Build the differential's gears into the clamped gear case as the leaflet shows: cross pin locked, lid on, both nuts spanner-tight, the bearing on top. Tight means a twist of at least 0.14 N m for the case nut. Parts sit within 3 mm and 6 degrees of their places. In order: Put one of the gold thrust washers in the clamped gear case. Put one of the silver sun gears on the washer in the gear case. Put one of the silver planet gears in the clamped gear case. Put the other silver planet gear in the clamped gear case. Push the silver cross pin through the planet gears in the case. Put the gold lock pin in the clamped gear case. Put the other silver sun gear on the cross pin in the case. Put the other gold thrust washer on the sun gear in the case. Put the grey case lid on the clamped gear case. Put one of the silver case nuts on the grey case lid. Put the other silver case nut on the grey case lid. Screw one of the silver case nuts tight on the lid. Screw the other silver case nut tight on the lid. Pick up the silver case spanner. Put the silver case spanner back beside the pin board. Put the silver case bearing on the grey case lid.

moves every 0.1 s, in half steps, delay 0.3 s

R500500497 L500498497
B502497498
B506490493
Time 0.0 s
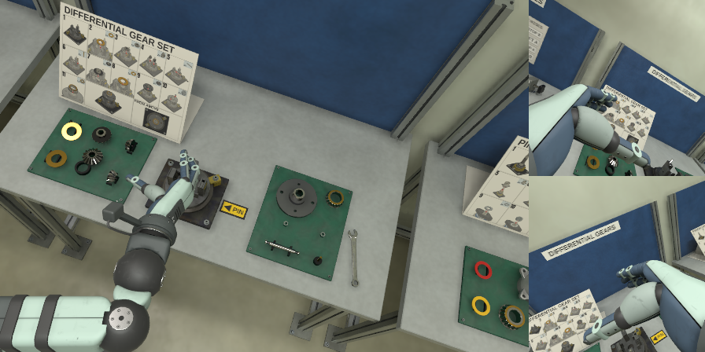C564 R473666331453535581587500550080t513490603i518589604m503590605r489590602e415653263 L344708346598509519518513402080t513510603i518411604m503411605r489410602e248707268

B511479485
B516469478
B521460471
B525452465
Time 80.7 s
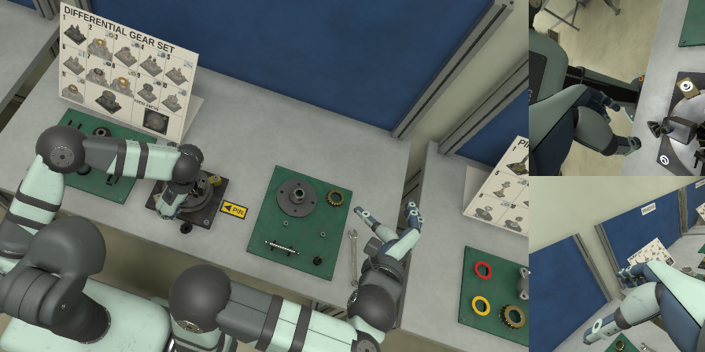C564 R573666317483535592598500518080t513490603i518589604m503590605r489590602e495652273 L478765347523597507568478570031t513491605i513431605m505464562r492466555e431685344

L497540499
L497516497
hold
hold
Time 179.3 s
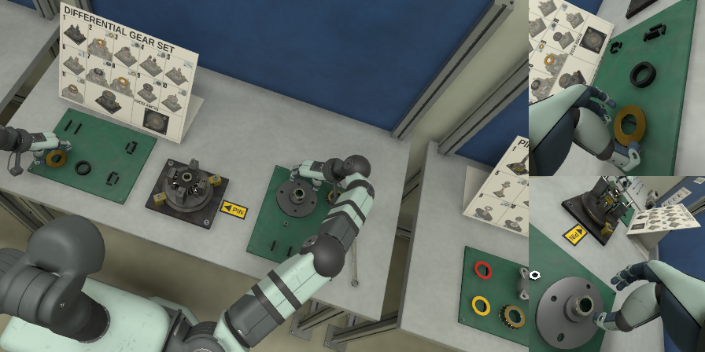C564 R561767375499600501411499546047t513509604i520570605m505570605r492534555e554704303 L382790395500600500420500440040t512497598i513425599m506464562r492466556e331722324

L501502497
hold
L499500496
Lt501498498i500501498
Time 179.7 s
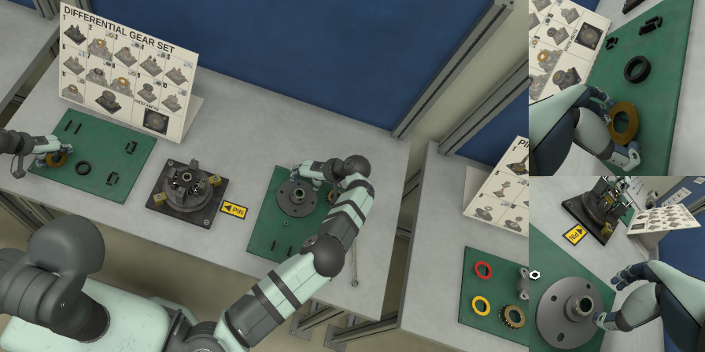C564 R561767375499600501411499546047t513509604i520570605m505570605r492534555e554704303 L382793396500600500420500440040t512497598i513425598m506464562r492466556e331722325

Lt501495494i500505494
hold
hold
Lt499498503i500503502r500500499
Lt500496504i501507503m500500498r500500498
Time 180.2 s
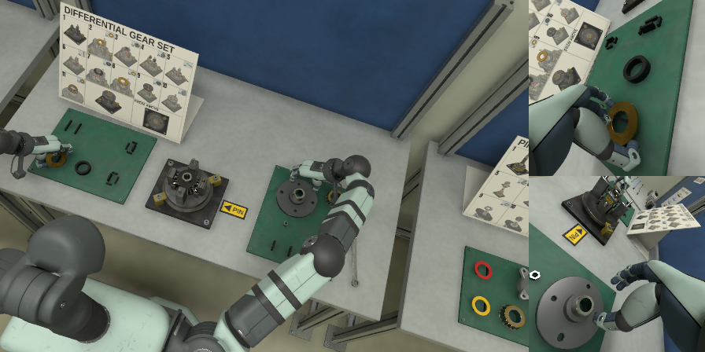C564 R561767375499600501411499546047t513509604i520570605m505570605r492534555e554705303 L382793396500600500420500440035t513494593i513427594m506464562r492466556e331722325

Lt500492503i501510502m500500497
Lr500500497
Lt500491499i501508498m500500497
Li501508498m500500497r500500498
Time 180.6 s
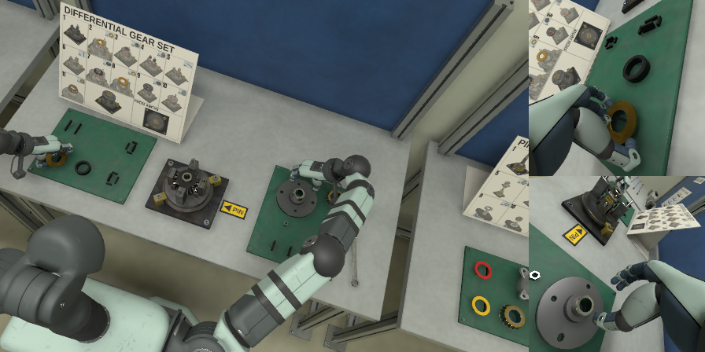C564 R561767375499600501411499546047t513509604i520570605m505570605r492534555e554704303 L382793395500600500420500440035t513494596i513428596m506464561r492466554e331722325

Lr500500498
L501496497m500500497r500500498
L501490497
L501484497m500500497r500500498
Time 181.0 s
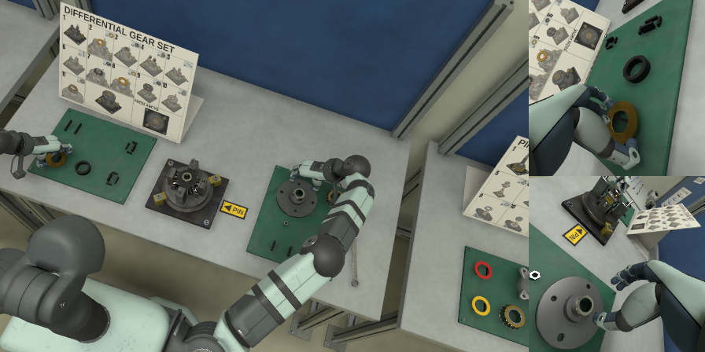C564 R561767375499600501411499546047t513509604i520570605m505570605r492534555e554704303 L382793396500600500420500440034t513493596i513429596m506464557r492466552e331722325

L499480496
L501478497
L505474496m500499499r500499498
L511466494
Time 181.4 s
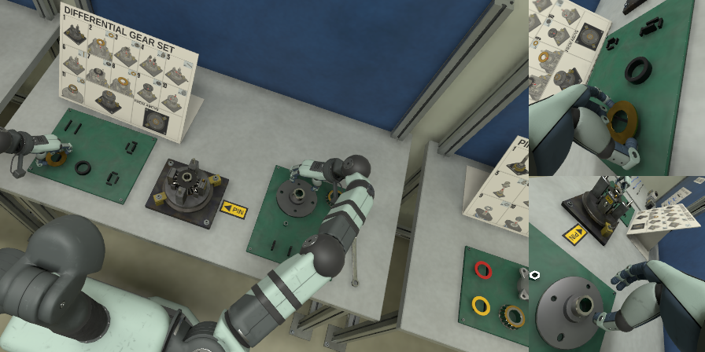C564 R561767375499600501411499546047t513509604i520570605m505570605r492534555e554704303 L382791396500600500420500440034t513493596i513429596m506464554r492466549e331722324

L521448493
L534436489500502500500
L558438483500504500500t501491499r500499499
L580446480500504500500
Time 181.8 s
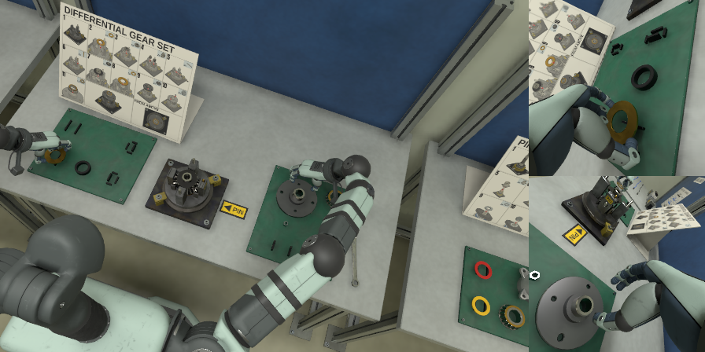C564 R561767375499600501411499546047t513509604i520570605m505570605r492534555e554704303 L384784395500600500420500440035t513493596i513429596m506463553r492465547e331721324

L592456478500504500500
L597462476500506500500
L597466474500506500500e543446541
L599464475500506500500
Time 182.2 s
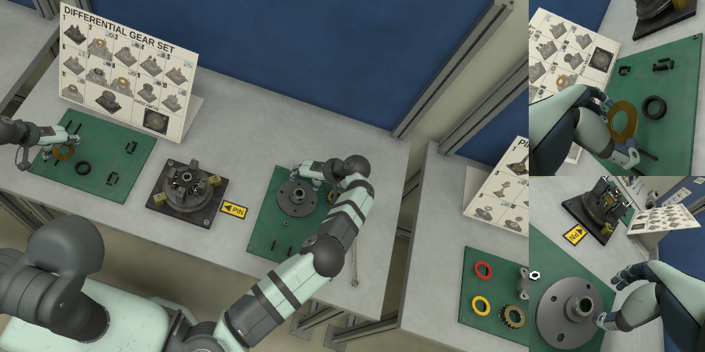C564 R561767375499600501411499546047t513509604i520570605m505570605r492534555e554704303 L397773392500600500419500442035t513493595i513428595m506463553r492464546e334711328

L597464474
L597464476501504497500
L596466477501506497500
L597464476500506500500
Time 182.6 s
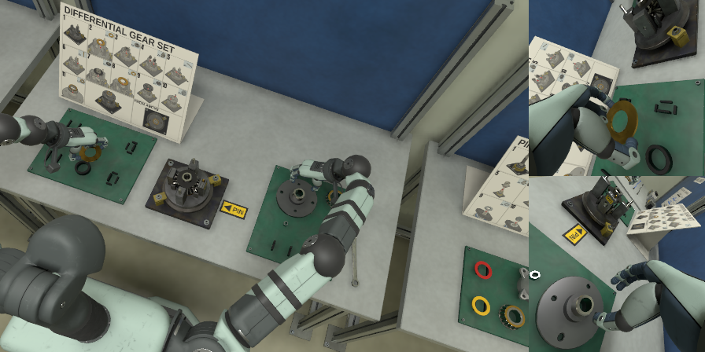C564 R561767375499600501411499546047t513509604i520570605m505570605r492534555e554704303 L418766388500600500416499445035t513493595i513428595m506463553r492464546e345699337

L597464476500506500500
L596466477e577464529
L596474477499504498500
L599480475499506498500
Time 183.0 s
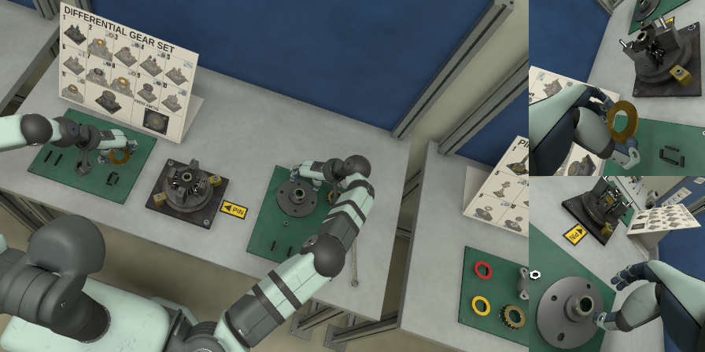C564 R561767375499600501411499546047t513509604i520570605m505570605r492534555e554704303 L442758383500600500414500449035t513493595i513428595m506463553r492464546e360687343

L599488475502506499500
L597496476502506499500
L592504478
L576512481499504498500
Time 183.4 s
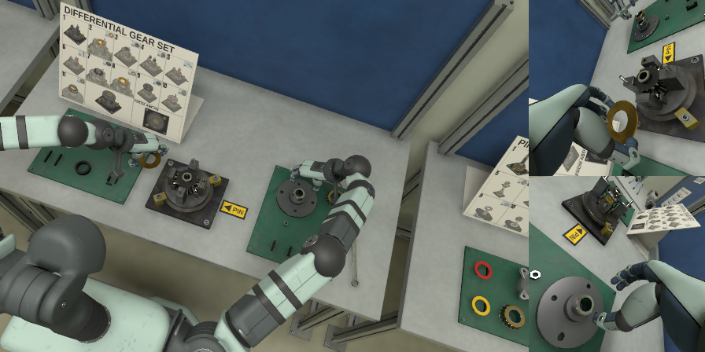C564 R561767375499600501411499546047t513509604i520570605m505570605r492534555e554704303 L460754378500600499413500451035t513493595i513428595m506463553r492464546e378681348

L544522487
L513528496
L497520499
hold
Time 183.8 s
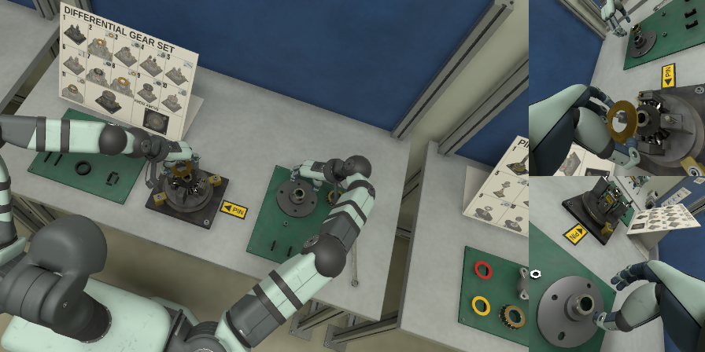C564 R561768375499600501411499546047t513509604i520570605m505570605r492534555e554704303 L479756374500600499411500454035t513493595i513428595m506463553r492464546e394681351

hold
hold
hold
hold
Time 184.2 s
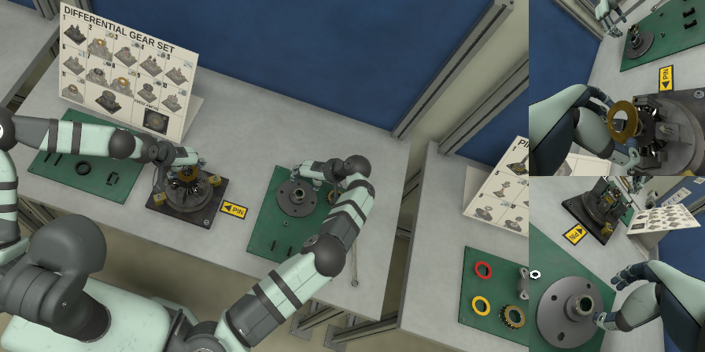C564 R561767375499600501411499546047t513509604i520570605m505570605r492534555e554704303 L480759374500600500411500454035t513493595i513428595m506463553r492464546e394682352

L494498500
hold
L494500500
hold
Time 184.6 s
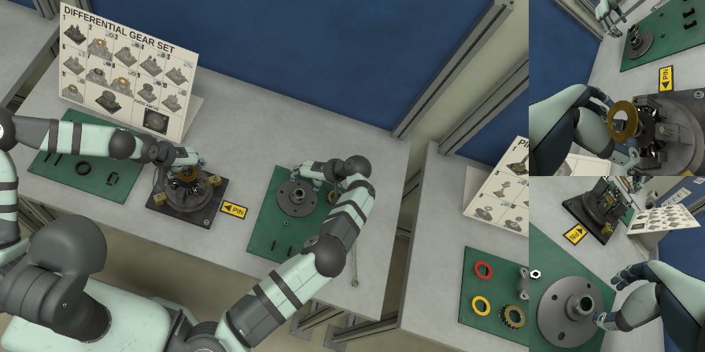C564 R561768375499600501411499546047t513509604i520570605m505570605r492534555e554704303 L480759374500600500411500454035t513493595i513428595m506463553r492464546e394682352

hold
hold
L497506497504500499500
L497516497508500497500
